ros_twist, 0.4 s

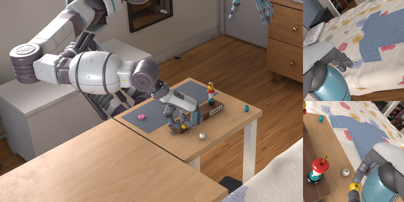R 699 -559 52, 0 0 -100, 93 36 0, 6, tips 24 38 133, 27 74 135, 9 54 84. L 744 -52 268, 0 0 -100, -100 0 0, 119, tips 22 14 152, 30 -130 154, 6 -130 154. Camera 1356 -1842 1058, -44 73 -52, 87 48 -7

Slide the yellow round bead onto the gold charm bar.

right_twist: {linear: {x: -0.066, y: 0.112, z: 0.141}, angular: {x: 0.01, y: 0.01, z: 0.24}}
right_gripper: {position: 0.000}
right_thumb: {thumb_x: 0.000, thumb_y: 0.000, thumb_z: 0.000}
right_index: {index_x: 0.000, index_y: 0.000, index_z: 0.000}
right_middle: {middle_x: 0.000, middle_y: 0.000, middle_z: 0.000}
left_twist: {linear: {x: 0.000, y: 0.000, z: 0.000}, angular: {x: 0.00, y: 0.00, z: 0.00}}
left_gripper: {position: 0.119}
left_thumb: {thumb_x: 0.000, thumb_y: 0.000, thumb_z: 0.000}
left_index: {index_x: 0.000, index_y: 0.000, index_z: 0.000}
left_middle: {middle_x: 0.000, middle_y: 0.000, middle_z: 0.000}
